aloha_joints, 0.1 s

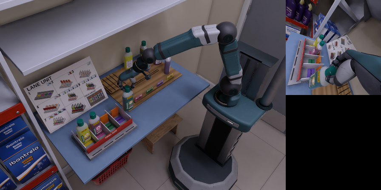R joints 42 13 104 25 -1, 483 -368 1118, 0 -2 -100, 75 -66 1, 24, tips 15 25 124, 21 65 125, 4 65 125. Torso joints 647. Base. Camera 1045 350 2022, -47 -50 -72, -73 68 1
[0.741, 0.225, 1.817, 0.442, -0.018, 0.26, 0.015, 0.025, 0.124, 0.021, 0.065, 0.125, 0.004, 0.065, 0.125, 0.647, 0.000, 0.000, 0.000]

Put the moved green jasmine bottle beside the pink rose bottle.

[0.688, 0.365, 1.611, 0.498, -0.018, 0.10, 0.016, 0.042, 0.120, 0.021, 0.054, 0.122, 0.004, 0.059, 0.123, 0.647, 0.000, 0.000, 0.000]
